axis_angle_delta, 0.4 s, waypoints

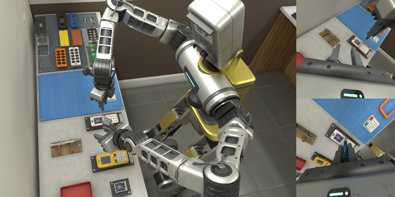R 417 -110 108, 0 0 -100, -68 -74 0, 16. L 461 43 139, 37 -67 -64, -88 -48 0, 34. Base. Camera 572 534 1006, -30 -54 -78, -93 34 12

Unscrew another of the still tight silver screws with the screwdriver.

right position: -0.1 -0.2 -0.1; rotation: 0.00 0.01 1.00 54.2; gripper: 0.0
left position: 0.0 0.0 0.0
base: 0.0 0.0 0.0
